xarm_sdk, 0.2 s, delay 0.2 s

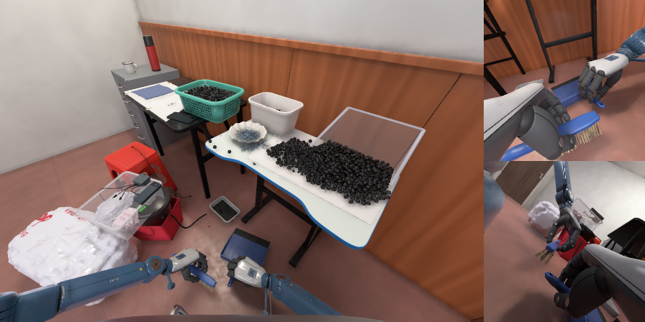R 496 42 54, 27 44 -85, 35 78 52, 21, tips 22 44 176, 30 85 178, 5 87 178, -18 86 173, -39 84 155. L 491 210 105, -15 -35 -93, -83 55 -7, 30, tips 22 -37 177, 29 -89 178, 6 -88 178, -18 -86 172, -39 -85 155. Head 0 40. Camera 139 2 1159, 76 0 -65, 0 -100 0
right.set_servo_cartesian([495.8, 41.8, 54.3, 148.8, 3.2, 154.0])
right.set_gripper_position(131)
right.move_thumb(22.0, 43.6, 176.0)
right.move_index(30.0, 85.0, 178.0)
right.move_middle(5.3, 86.9, 177.8)
right.move_ring(-18.2, 85.8, 172.5)
right.move_little(-39.5, 83.9, 155.0)
left.set_servo_cartesian([490.6, 210.4, 104.9, -175.7, -21.8, -124.8])
left.set_gripper_position(185)
left.move_thumb(22.1, -37.2, 176.6)
left.move_index(29.1, -88.7, 178.2)
left.move_middle(5.8, -87.8, 177.6)
left.move_ring(-17.8, -86.4, 172.5)
left.move_little(-39.4, -85.3, 155.1)
head.move(0.0, 40.1)

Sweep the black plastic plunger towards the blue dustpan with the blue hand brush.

right.set_servo_cartesian([463.6, 14.8, 56.5, 148.3, 2.4, 163.7])
right.set_gripper_position(40)
right.move_thumb(24.5, 75.0, 165.0)
right.move_index(29.0, 67.9, 171.8)
right.move_middle(5.9, 79.3, 174.3)
right.move_ring(-17.7, 81.6, 171.7)
right.move_little(-39.4, 84.3, 155.0)
left.set_servo_cartesian([555.2, 235.1, 115.2, -175.5, -21.8, -101.7])
left.set_gripper_position(93)
left.move_thumb(22.3, -71.1, 165.7)
left.move_index(28.5, -68.7, 171.2)
left.move_middle(5.8, -79.3, 174.3)
left.move_ring(-17.3, -82.5, 171.4)
left.move_little(-39.2, -84.4, 155.0)
